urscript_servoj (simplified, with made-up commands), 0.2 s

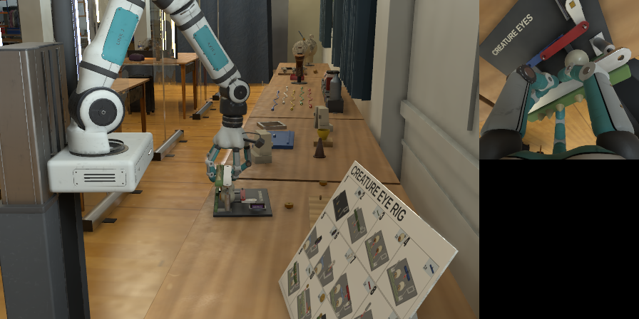R joints -29 15 131 4 38 -155, 385 192 90, -7 1 -100, -100 -1 7, 64, tips 0 -14 140, 17 -13 143, 29 44 146, -29 44 146, -17 -13 143. Torso joints 656. Base. Camera 401 -1312 551, 1 96 -26, 100 -1 0
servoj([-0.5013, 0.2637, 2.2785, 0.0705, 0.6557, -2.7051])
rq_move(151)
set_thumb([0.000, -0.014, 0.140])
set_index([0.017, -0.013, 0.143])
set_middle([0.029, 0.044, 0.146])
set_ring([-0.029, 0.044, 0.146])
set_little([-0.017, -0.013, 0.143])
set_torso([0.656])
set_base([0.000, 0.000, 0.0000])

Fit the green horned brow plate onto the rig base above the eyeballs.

servoj([-0.5012, 0.2747, 2.2773, 0.0720, 0.6470, -2.7067])
rq_move(176)
set_index([0.009, 0.002, 0.137])
set_middle([0.017, 0.025, 0.141])
set_ring([-0.017, 0.025, 0.141])
set_little([-0.009, 0.003, 0.136])
